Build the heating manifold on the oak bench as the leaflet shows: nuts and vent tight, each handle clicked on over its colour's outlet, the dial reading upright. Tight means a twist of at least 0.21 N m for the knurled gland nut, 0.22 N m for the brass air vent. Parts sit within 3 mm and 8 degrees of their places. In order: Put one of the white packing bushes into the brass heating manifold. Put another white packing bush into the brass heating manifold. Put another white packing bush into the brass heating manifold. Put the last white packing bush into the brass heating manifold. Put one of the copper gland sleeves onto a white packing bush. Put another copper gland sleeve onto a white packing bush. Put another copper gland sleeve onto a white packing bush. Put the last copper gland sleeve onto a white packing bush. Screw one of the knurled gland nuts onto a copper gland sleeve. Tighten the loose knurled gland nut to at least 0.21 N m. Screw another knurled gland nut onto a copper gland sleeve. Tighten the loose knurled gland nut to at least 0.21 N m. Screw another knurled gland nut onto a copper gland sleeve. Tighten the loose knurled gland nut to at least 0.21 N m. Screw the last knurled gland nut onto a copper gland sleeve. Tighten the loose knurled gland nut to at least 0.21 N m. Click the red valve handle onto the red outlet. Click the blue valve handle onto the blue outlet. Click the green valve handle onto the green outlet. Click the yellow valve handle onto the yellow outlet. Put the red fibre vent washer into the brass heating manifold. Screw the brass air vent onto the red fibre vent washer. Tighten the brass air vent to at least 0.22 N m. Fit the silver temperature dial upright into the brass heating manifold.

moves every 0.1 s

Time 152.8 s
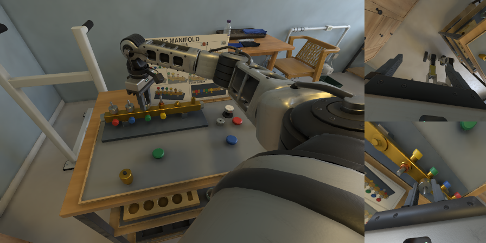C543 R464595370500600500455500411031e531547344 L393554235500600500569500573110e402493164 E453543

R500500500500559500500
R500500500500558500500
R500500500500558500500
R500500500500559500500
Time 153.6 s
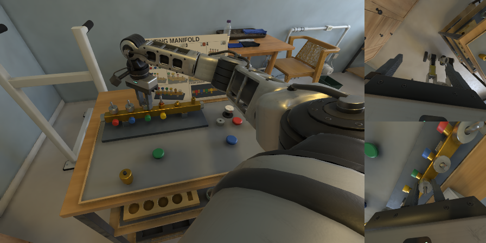C543 R464596370500600500423500563031e531549344 L393554235500600500569500573110e402493164 E453543

R500500500500559500500
R500500500500559500500
R500500500500554500500
R500500500500533500500
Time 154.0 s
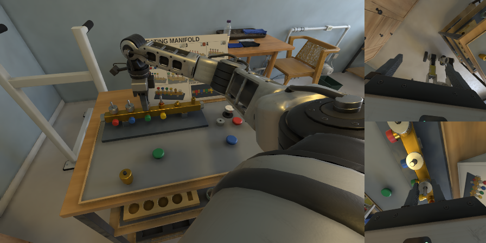C543 R464596370500600500499500600031e530551343 L393554235500600500569500573110e402493164 E453543

R500500500500512500500
hold
hold
R500500500500476500510
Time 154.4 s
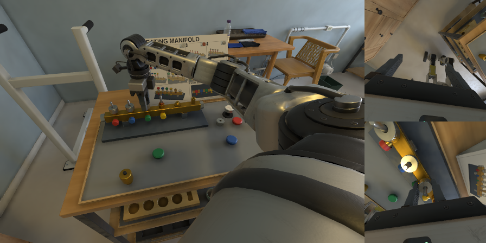C543 R464596370500600500509500600031e530552343 L393554235500600500569500573110e402493164 E453543

R500500500500452500509
R500500500500445500500
R500500500500445500500
R500500500500444500500
